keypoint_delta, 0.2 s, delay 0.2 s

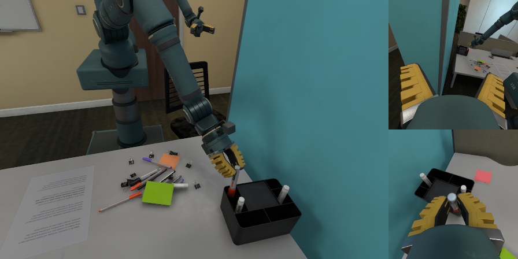R 125 392 368, 54 61 -58, -72 -2 -69, 14. L 59 166 1196, 36 17 -92, -93 -2 -37, 87. Camera 570, 2 58 82, 100 -4 0

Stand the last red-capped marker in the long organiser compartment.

R499561499498499497505499503 L500500500496500497505500501
